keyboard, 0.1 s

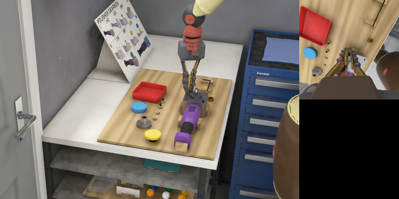R 169 848 1675, 0 100 1, 99 0 14, 6. Base. Camera 943, 1 48 88, 100 -2 0

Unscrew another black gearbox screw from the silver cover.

> a1 q12 x6
